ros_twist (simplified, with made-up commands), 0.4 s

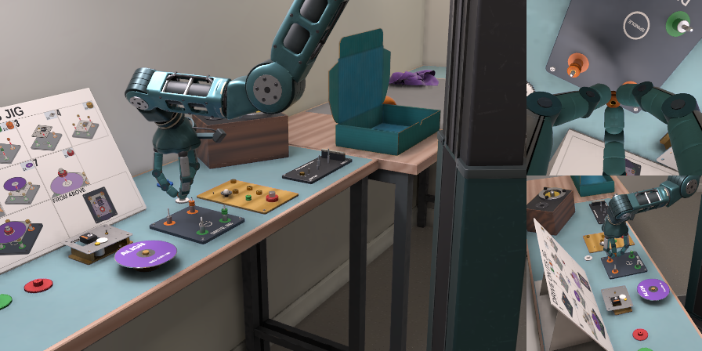R 451 -178 74, 0 -1 -100, 53 85 -1, 8, tips 0 -12 152, 10 6 152, -12 7 152. Base. Camera 173 1089 543, 7 -94 -32, -100 -7 -3

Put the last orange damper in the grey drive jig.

twist: {linear: {x: 0.047, y: 0.038, z: -0.001}, angular: {x: 0.00, y: 0.00, z: 0.00}}
gripper: {position: 0.000}
thumb: {thumb_x: 0.000, thumb_y: 0.000, thumb_z: 0.000}
index: {index_x: 0.000, index_y: 0.000, index_z: 0.000}
middle: {middle_x: 0.003, middle_y: 0.002, middle_z: 0.000}
cmd_vel: {linear: {x: 0.000, y: 0.000}, angular: {z: 0.000}}
